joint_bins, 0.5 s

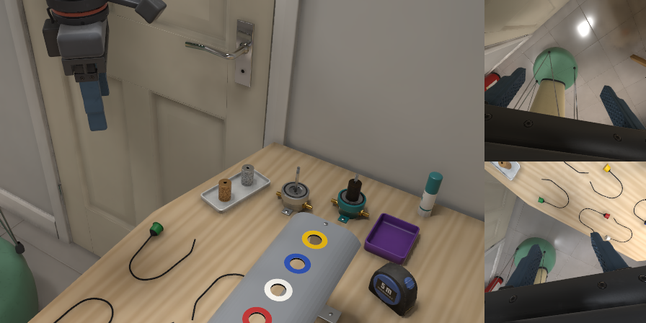R joints -15 108 8 114 102 -72 26, 622 -573 337, 5 1 -100, 0 -100 -1, 72. L joints 156 2 -140 137 145 -29 69, 445 -14 364, 0 0 -100, 0 -100 0, 110. Torso joints 782. Camera 695 -1195 710, 15 78 -61, 99 -16 4

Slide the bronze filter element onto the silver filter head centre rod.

177 102 81 140 102 145 131 121 127 128 127 128 127 129 128 255 130
